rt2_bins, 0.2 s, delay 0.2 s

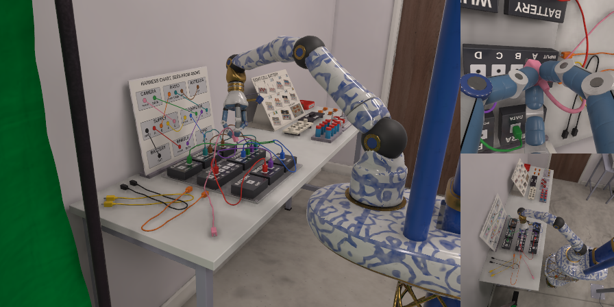R 564 -87 981, -23 40 -89, 37 88 30, 7, tips 0 -8 144, 12 4 147, -13 4 147. Base. Camera -92 1018 1375, 49 -80 -34, -85 -52 0

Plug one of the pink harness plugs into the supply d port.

0 137 117 103 137 105 144 248 128 128 128 127 128 127 128 128 128 128 128 128
